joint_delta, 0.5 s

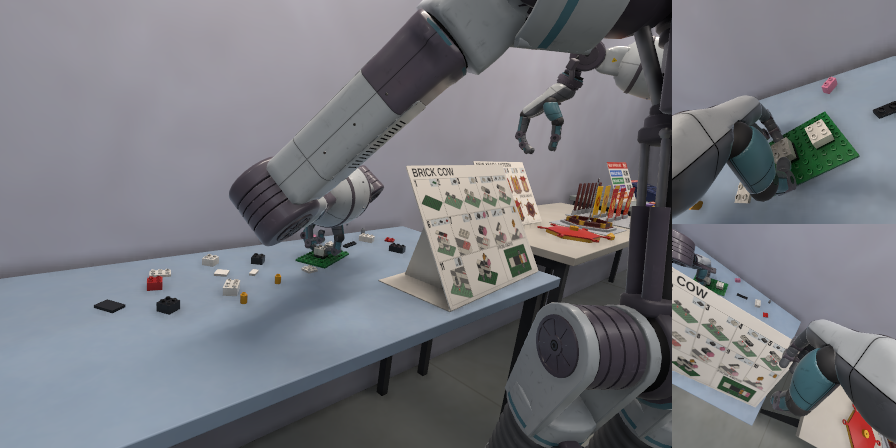R joints 84 56 -69 117 -104 79 -158, 594 -178 380, -17 -13 -98, 78 59 -22, 45, tips 21 26 153, 30 90 155, 5 91 154. L joints 21 43 -29 103 4 -91 91, 588 419 20, 2 1 -100, -47 -88 -2, 14, tips 24 -34 132, 27 -81 135, 9 -56 79. Torso joints 556. Base. Camera -554 477 394, 97 -8 -24, -6 -99 9

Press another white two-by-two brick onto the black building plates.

R500500500500500500500501t500500500i500500500m500500500 L500499499498499500499506t500504500i500497500m500501501 B500500500
